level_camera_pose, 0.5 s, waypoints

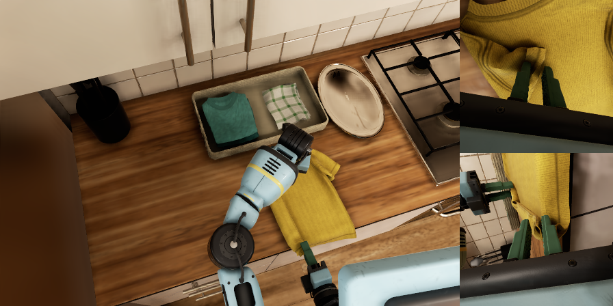R 216 1012 177, -24 34 91, 20 93 -30, 17. L 169 1011 403, 0 100 -1, 98 0 -19, 18. Base. Camera 1944, 0 91 42, 100 -1 0
R554753294476534591520593470017 L542753351500600499598500481018 B500500500

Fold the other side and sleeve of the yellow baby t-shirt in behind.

R554751294476534591520593470029 L546751350500600499598500480032
